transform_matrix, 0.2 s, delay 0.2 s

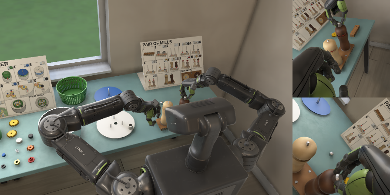R 512 -254 184, 0 0 -100, 94 35 0, 8, tips 14 36 123, 25 59 125, 6 58 125, -10 42 56, -22 42 51. L 370 -26 218, -28 -28 -92, -71 70 0, 13, tips 18 -27 107, 17 -67 108, 6 -44 74, -10 -40 66, -22 -39 59. Base. Camera -336 341 1079, 68 -29 -67, -34 -94 6
right matrix: -0.353 0.936 -0.002 0.512 0.936 0.353 0.000 -0.254 0.000 -0.002 -1.000 0.184; gripper: 0.008; thumb: 0.014 0.036 0.123; index: 0.025 0.059 0.125; middle: 0.006 0.058 0.125; ring: -0.010 0.042 0.056; little: -0.022 0.042 0.051
left matrix: -0.643 -0.715 -0.276 0.370 -0.659 0.699 -0.277 -0.026 0.391 0.004 -0.921 0.218; gripper: 0.013; thumb: 0.018 -0.027 0.107; index: 0.017 -0.067 0.108; middle: 0.006 -0.044 0.074; ring: -0.010 -0.040 0.066; little: -0.022 -0.039 0.059
base: 0.000 0.000 0.000

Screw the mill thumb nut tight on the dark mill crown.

right matrix: 0.496 0.869 0.000 0.513 0.869 -0.496 0.007 -0.253 0.006 -0.003 -1.000 0.180; gripper: 0.000; thumb: 0.019 0.052 0.118; index: 0.022 0.050 0.122; middle: 0.006 0.050 0.121; ring: -0.011 0.043 0.056; little: -0.021 0.042 0.051
left matrix: -0.642 -0.715 -0.276 0.370 -0.659 0.699 -0.276 -0.026 0.391 0.005 -0.921 0.218; thumb: 0.017 -0.027 0.106; little: -0.021 -0.039 0.059
